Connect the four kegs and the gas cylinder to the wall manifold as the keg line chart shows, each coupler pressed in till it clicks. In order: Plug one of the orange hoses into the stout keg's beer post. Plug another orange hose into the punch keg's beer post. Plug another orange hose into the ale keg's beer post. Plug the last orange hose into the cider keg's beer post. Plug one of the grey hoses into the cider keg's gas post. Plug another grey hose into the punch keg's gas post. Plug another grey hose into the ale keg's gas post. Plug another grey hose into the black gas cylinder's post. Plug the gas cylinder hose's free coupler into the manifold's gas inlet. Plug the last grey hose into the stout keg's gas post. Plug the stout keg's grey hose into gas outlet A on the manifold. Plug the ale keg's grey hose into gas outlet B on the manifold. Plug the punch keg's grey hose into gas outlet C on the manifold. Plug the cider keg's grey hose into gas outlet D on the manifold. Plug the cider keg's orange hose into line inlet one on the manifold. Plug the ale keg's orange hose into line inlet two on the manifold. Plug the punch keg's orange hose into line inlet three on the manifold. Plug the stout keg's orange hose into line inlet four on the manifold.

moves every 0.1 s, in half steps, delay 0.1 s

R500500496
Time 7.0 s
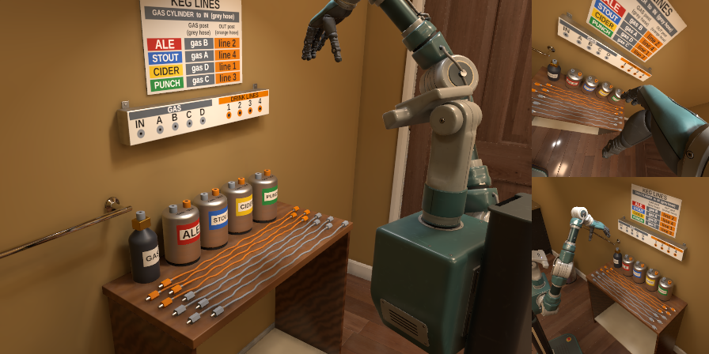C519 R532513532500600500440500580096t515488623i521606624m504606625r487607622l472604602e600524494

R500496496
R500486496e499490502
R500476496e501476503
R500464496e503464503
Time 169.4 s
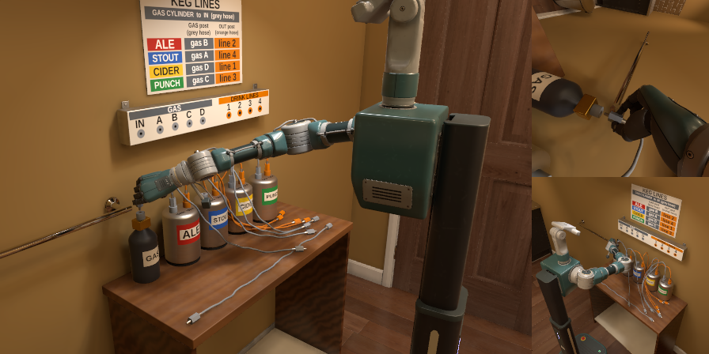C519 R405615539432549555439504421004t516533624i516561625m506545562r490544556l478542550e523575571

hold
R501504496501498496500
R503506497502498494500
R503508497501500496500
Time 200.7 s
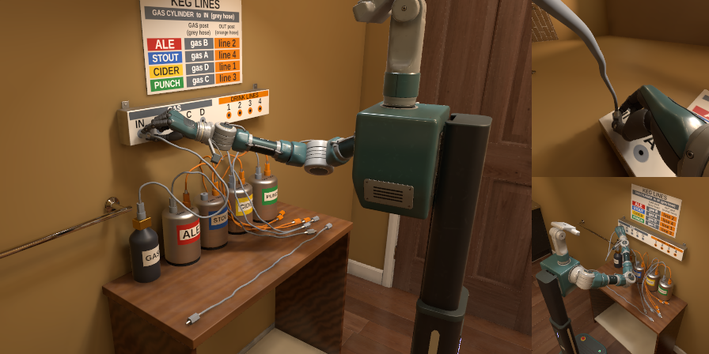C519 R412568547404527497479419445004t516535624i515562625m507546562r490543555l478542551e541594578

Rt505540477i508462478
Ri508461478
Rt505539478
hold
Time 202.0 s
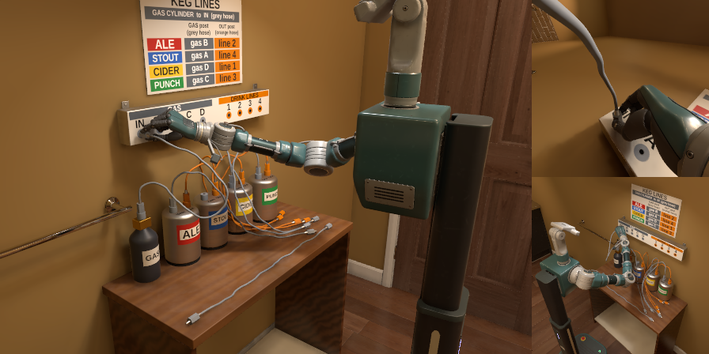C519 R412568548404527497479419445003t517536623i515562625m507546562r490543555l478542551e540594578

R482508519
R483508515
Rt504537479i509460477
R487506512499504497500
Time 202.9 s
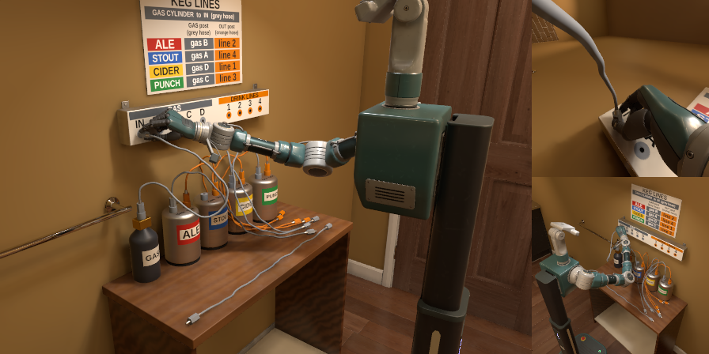C519 R411568549404527496479419445002t517537623i515563625m507546562r490543555l478542551e539594577

hold
hold
R489506511t502529486i506468485
R490504509t501510497i502488497
R493504506t500499500i500501500
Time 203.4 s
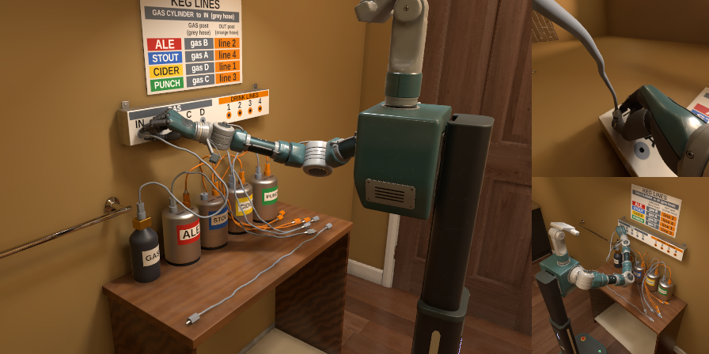C519 R411568549404527497479419445003t517536623i516563625m507546562r490543555l478542551e539594577

R497502501t500499500
R500500496t499498500i500501500
R508496490t499497500i500500499
R516492491t499495500i500502499
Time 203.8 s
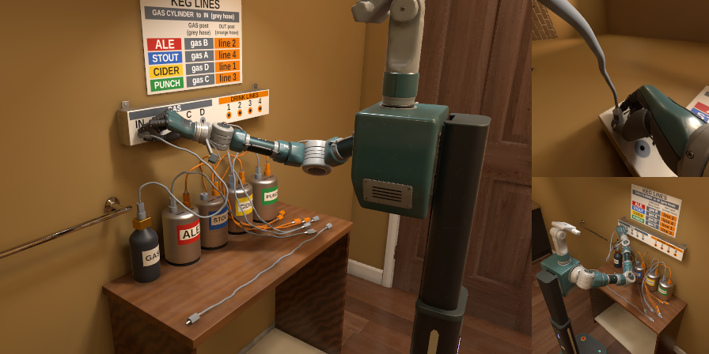C519 R410568549404528498478419446006t518535623i515567626m507546562r490543555l478542551e540594578

R524490492t500497500
R536488495
R549486496497498501500t499497501i500499501m500499505r500499502l500499501
R568486492495498502500t499496501i500498501m500498507r500498506l501498505
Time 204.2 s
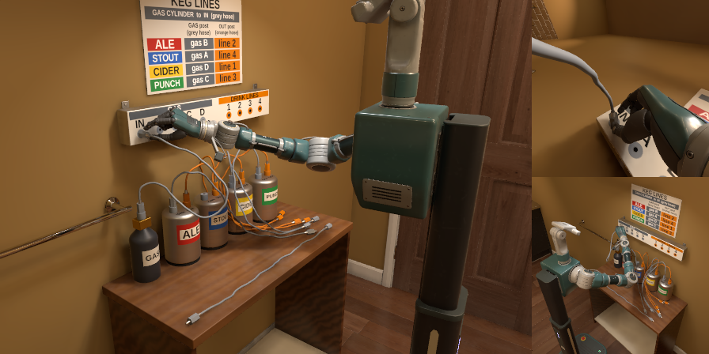C519 R416567549404528498478419446010t517531623i515568625m507546562r490543555l478542551e543592582

R581486487490498503500t498497501i500498500m500498507r500498504l500498504
R589488481488500504500r500499507l501499506
R592494474483498504500t499499500m499499504
R591500467480496501500m499500502r500499504l501500504
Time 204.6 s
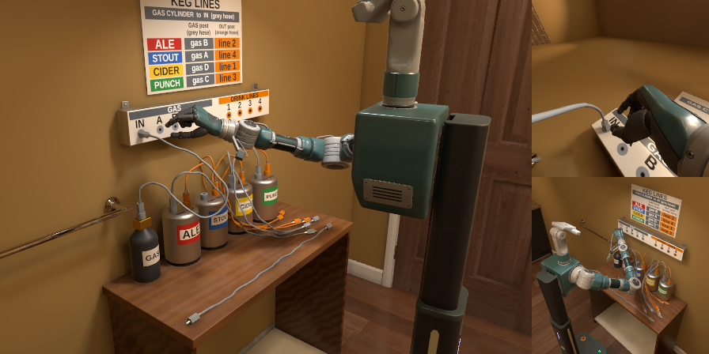C519 R433564546403526495480415452012t515528624i515566625m507543570r490541562l479539557e556593589

R587506459477494499500m500500502r500500502l500500502e565524509
R585512450475494497500m500501502e559526504
R580520439472494493500r500500501e553532495
R577524436470492490500m500501502e547534489
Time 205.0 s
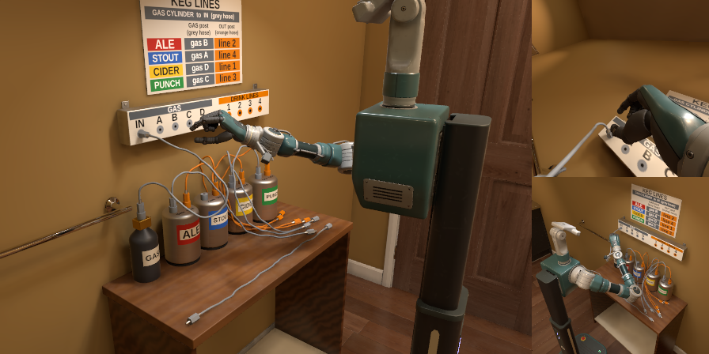C519 R451566538404526487480408466012t515527624i515567625m506543573r490540565l479539559e569598591

R573524434468492489500
R571526436468492487500
R566530438469492486500
R553536442469492481500
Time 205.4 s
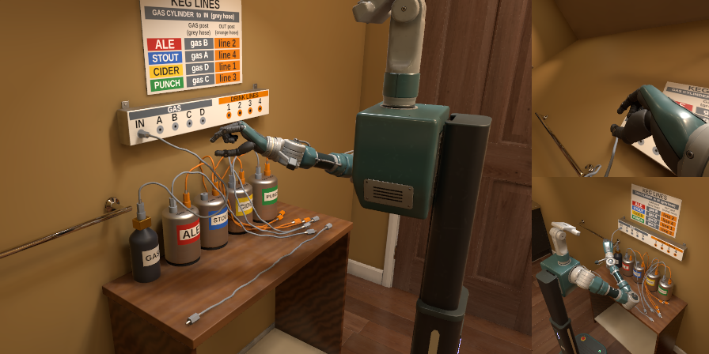C519 R466571525407529476473405487013t515527624i515567625m506544574r490540566l479539559e578605588

R540540443469494479500
R524548445472496478500e508528475
R512556447473496476500e500530472
R505560450474496474500e497530471
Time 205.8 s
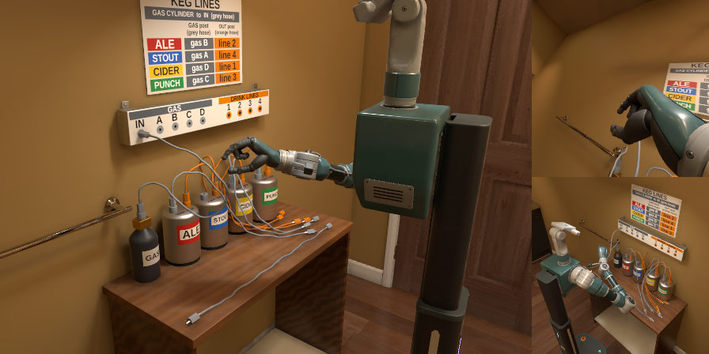C519 R474581514413536466460409506013t515527624i515567625m506544574r490540566l479539559e582612583

R500562451474498473500e494532467
R498564450475500471500e490530466
R497568447477500471500e488528465
R497568447478500470500e488528465
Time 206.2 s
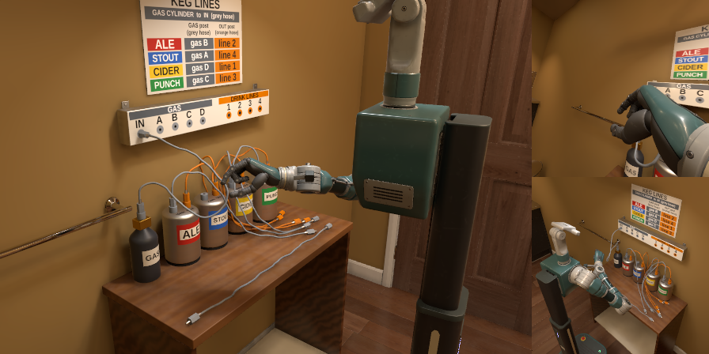C519 R474594503422545457443421521013t515527624i515567625m506544574r490540566l479539559e581618576

R496568449478500468500
R493570452478500468500
R491572458480502468500
R486574464483506467500e484520466
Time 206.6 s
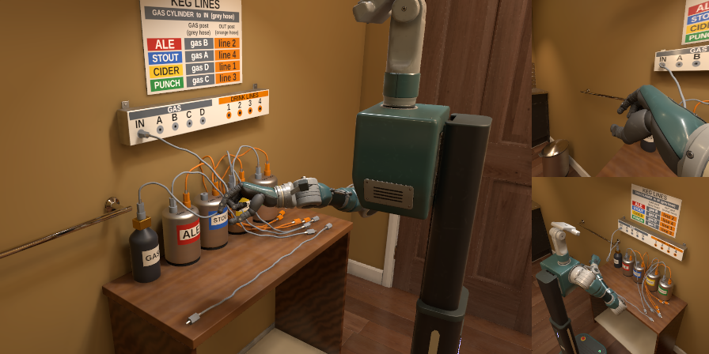C519 R473609493433554449427440533013t515527624i515567625m506544574r490540566l479539559e578625567

R481576471485508466500e478516468
R477578478487510467500e476514469
R474578483490510466500
R471580486490512466500
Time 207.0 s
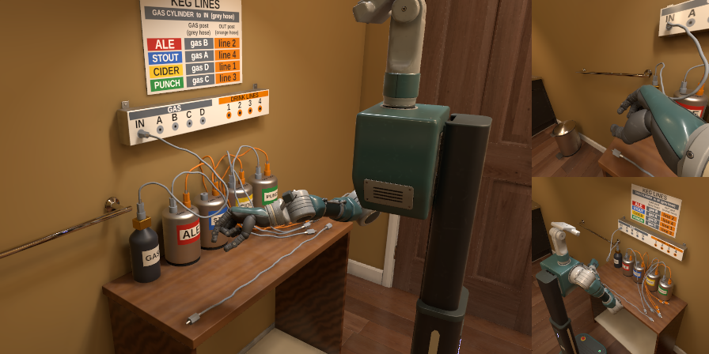C519 R469625488443563446418462543013t515527624i515567625m506544574r490540566l479539559e575628560

R468580487490512466500
R470582488492512465500e465504469
R470578488492510465500e459500473
R471576491492510465500e460500471
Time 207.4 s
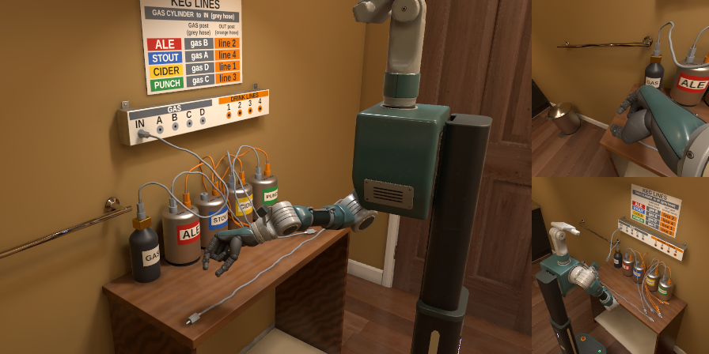C519 R463642486456572446415487551013t515527624i515567625m506544574r490540566l479539559e569630553

R471574493494512465500e461500469
R474572496497510471500e464498473
R477568499497508475500e470496477
R481556503498506482500e479496483
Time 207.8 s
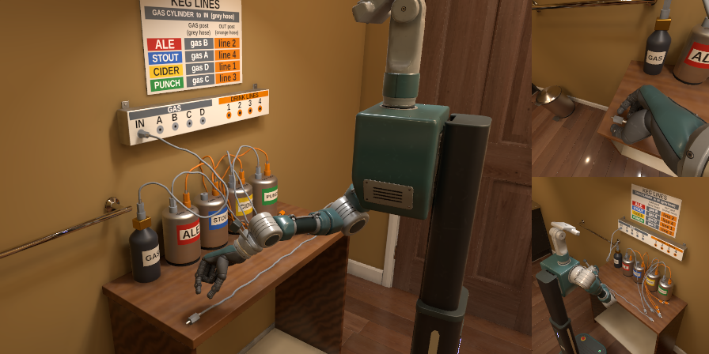C519 R457658485469577445418508557013t515527624i515567625m506544574r490540566l479539559e561630547

R488542504500504489500e485498488
R492530503500502496500
R495518502
R497508501
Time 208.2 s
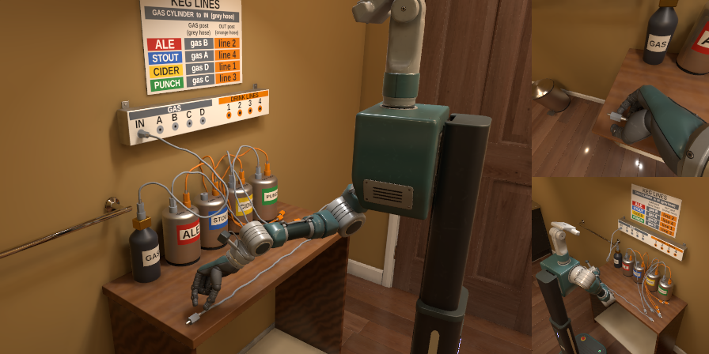C519 R455666486473579445421515559013t515527624i515567625m506544574r490540566l479539559e558630544

hold
hold
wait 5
R496506500
R489516500500502500500
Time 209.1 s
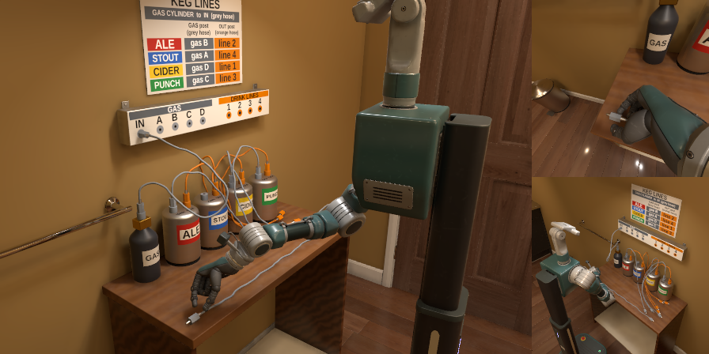C519 R455667486473579445421515559013t515527624i515567625m506544574r490540566l479539559e558630544

R483526500
R482534497
R487536499
R494532500
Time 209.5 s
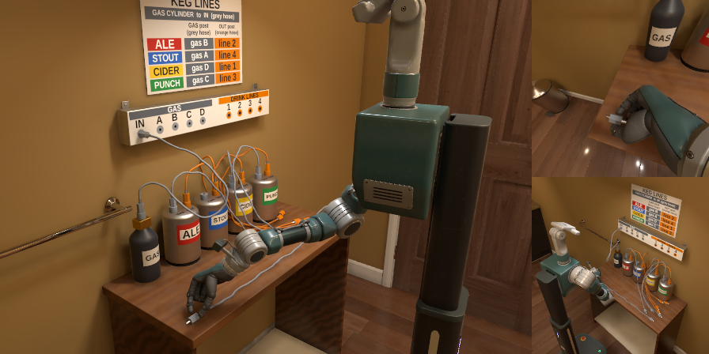C519 R451673486473579445421515560013t515527624i515567625m506544574r490540566l479539559e556630542

R499524502
R499514502
R500512500
Ri499502501
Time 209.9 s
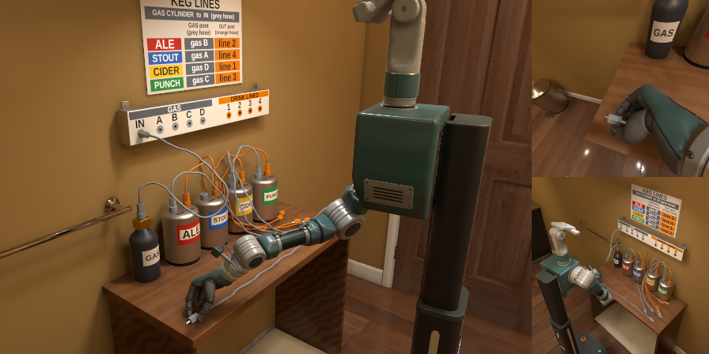C519 R450676487472578445421514559011t515527624i516564625m506544574r490540566l479539559e556630540

R503510497
Ri498505501
Rt500502500i499502501
Rt500504500i499499501
Rt500505500
Ri500498501
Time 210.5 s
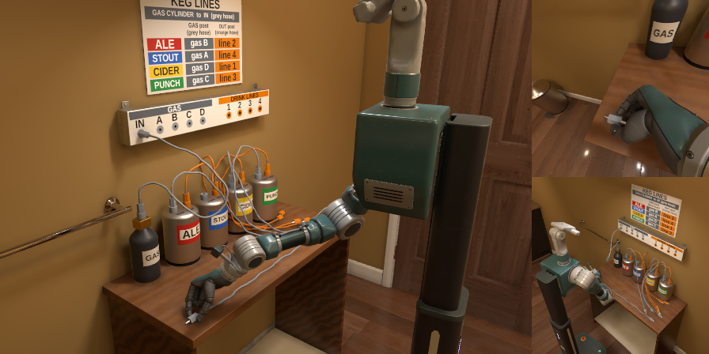C519 R450676487472578445421514560009t515529624i516563625m506544574r490540566l479539559e556630540

Rt500508498i500494498m500500499
Rt502524491i503479491m500500497r500500497l500500498
Rt504537482i506466481
Rt505539479i508465479m500500497r500500497l501500497
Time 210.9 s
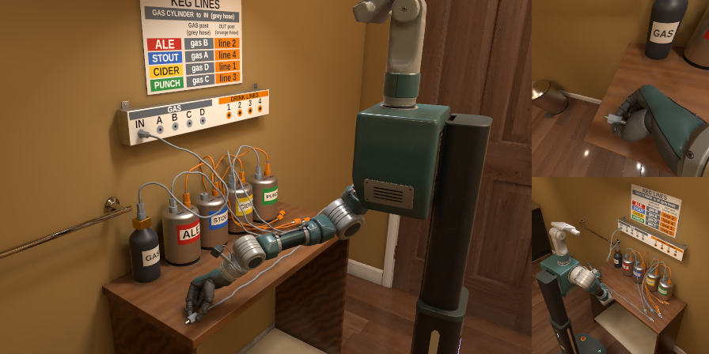C519 R450676487472578445421514560006t515531624i516560625m507544573r490540565l479539559e555630540

Rt505540479i508464479m500500497r500500497
Rm500500497r500500497l501501498
Ri507465480m500500497r500500497l501501498
R503506497m500500497r500500497l500500498
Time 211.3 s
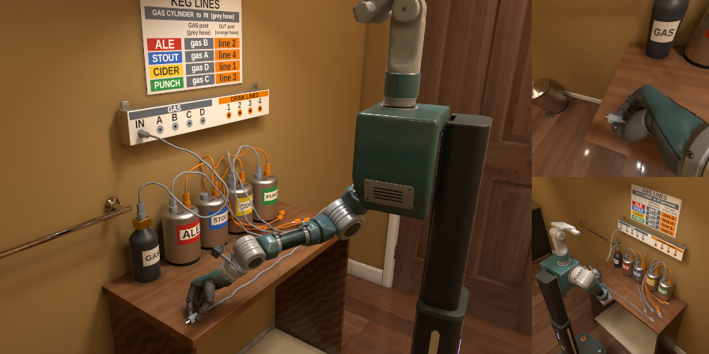C519 R450677487472578444421514560004t516532624i516559624m507544569r490540561l479540556e555630540

R503500497m500500497l500500498
R505490498m500500497r500501497l500500498e497496507
R506476496503500499500e496494511
R508456497504498500500t505533485i506470485m500500497l500501498
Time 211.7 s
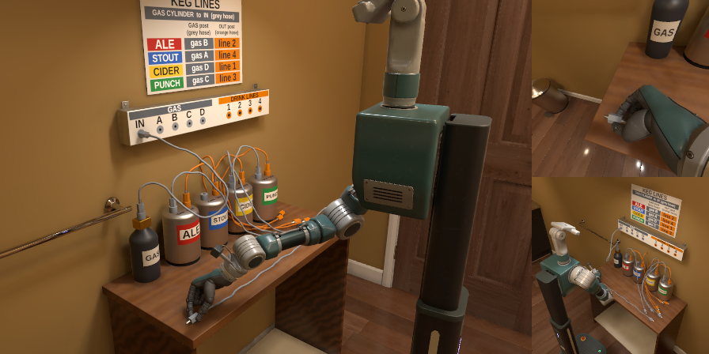C519 R450676487473579445421515560004t514532624i516559624m507544566r490540558l479540553e555630541

R510440497506496500500t505525490i504477490r499501498l500501498
R512426498513492501500t505518494i502485495m500501497
R513416501519488501500r500501499l500501499
R518408503523482501500t506523492i504480492m500501500r500502500e473474536
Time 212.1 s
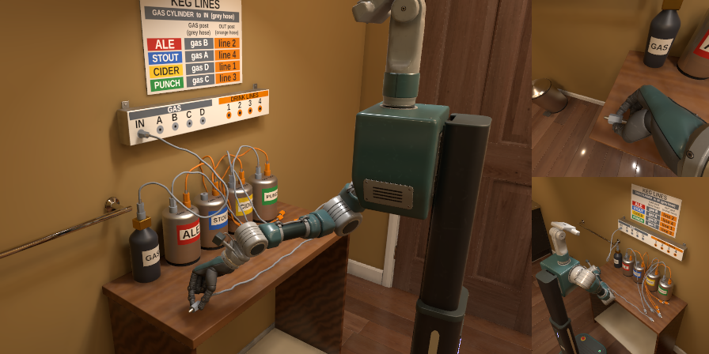C519 R452665487474581448420511558005t513532624i516560624m507545563r490541556l478541551e555629544

R522406509527480502500t505527489i504475489e470468544
R528408516529480503500t505531486i505472486e472466545
R534410522530478501500t506534484i503468483e476464544
R540414529530478501500t509537481i504466480e480462550
